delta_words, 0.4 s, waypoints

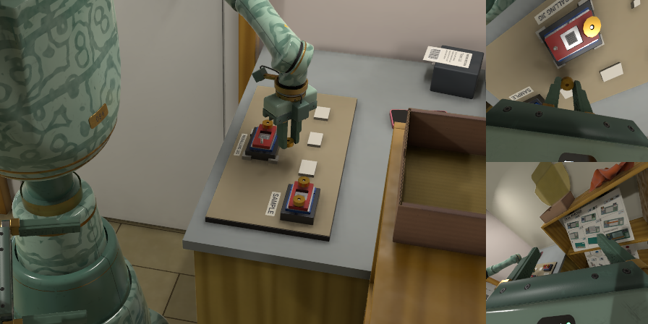R -205 687 659, 97 10 22, 17 37 -91, 110. L 105 992 1347, 1 100 0, 81 -1 58, 23. Base. Camera 1071, 0 62 79, 100 -1 0

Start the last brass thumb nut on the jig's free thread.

R right 0 L left 41 up 10 away 14 ccw 13 tipleft 1 close 3 B500500500
